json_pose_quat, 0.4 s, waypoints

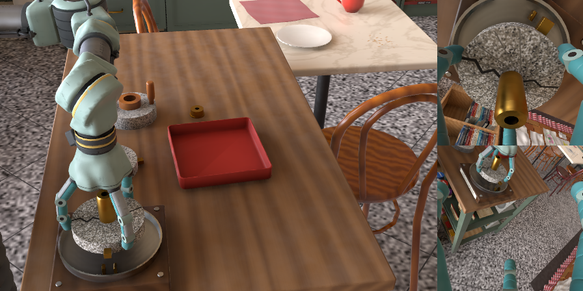R 382 -359 1126, 49 78 -39, 85 -52 1, 142, tips 0 -82 147, 71 41 147, -71 41 147. L 510 -39 949, 0 0 -100, 25 97 0, 113, tips 0 66 147, 55 -32 147, -55 -33 147. Base. Camera 789 -715 1589, -11 81 -57, 99 14 0
{"right": {"position": [0.382, -0.359, 1.126], "rotation": [0.265, -0.727, -0.409, -0.483], "gripper": 0.142, "thumb": [0.000, -0.082, 0.147], "index": [0.071, 0.041, 0.147], "middle": [-0.071, 0.041, 0.147]}, "left": {"position": [0.510, -0.039, 0.949], "rotation": [0.001, -0.127, -0.992, 0.000], "gripper": 0.113, "thumb": [0.000, 0.066, 0.147], "index": [0.055, -0.032, 0.147], "middle": [-0.055, -0.033, 0.147]}, "base": [0.000, 0.000, 0.000]}

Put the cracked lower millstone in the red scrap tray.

{"left": {"position": [0.515, -0.029, 1.026], "rotation": [0.001, -0.128, -0.992, 0.001], "gripper": 0.098, "thumb": [0.000, 0.029, 0.144], "index": [0.008, -0.004, 0.136], "middle": [-0.007, -0.004, 0.137]}}
